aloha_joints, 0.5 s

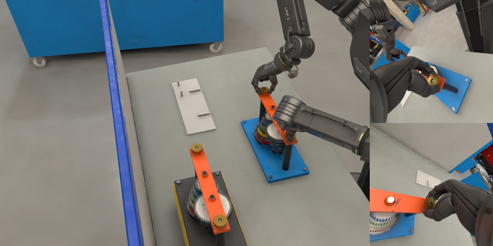R joints 134 23 -130 131 79 -73 131, 431 -110 171, -2 1 -100, 87 -49 -2, 22, tips 11 22 104, 21 55 105, 5 56 105, -9 35 47, -18 35 43. L joints 104 46 -105 104 133 -69 -71, 431 113 174, 1 1 -100, 47 88 2, 22, tips 14 -23 104, 21 -57 105, 5 -58 105, -9 -35 48, -18 -34 43. Torso joints 710. Base. Camera 847 862 1047, -10 -71 -70, -97 21 -8
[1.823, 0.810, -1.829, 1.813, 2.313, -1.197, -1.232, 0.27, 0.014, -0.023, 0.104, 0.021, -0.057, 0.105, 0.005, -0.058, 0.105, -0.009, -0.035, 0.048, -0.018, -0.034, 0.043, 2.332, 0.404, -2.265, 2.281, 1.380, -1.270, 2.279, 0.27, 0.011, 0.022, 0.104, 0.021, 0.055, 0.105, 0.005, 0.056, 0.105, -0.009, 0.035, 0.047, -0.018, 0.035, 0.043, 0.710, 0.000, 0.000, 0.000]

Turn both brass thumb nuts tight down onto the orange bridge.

[2.105, 0.450, -2.298, 1.594, 2.705, -1.415, -2.084, 0.09, 0.013, -0.040, 0.098, 0.018, -0.046, 0.103, 0.005, -0.048, 0.102, -0.009, -0.035, 0.047, -0.018, -0.035, 0.043, 2.395, 0.141, -2.352, 2.063, 1.832, -1.336, 2.647, 0.08, 0.015, 0.041, 0.098, 0.019, 0.044, 0.102, 0.005, 0.047, 0.101, -0.009, 0.037, 0.046, -0.018, 0.035, 0.042, 0.711, 0.000, 0.000, 0.000]
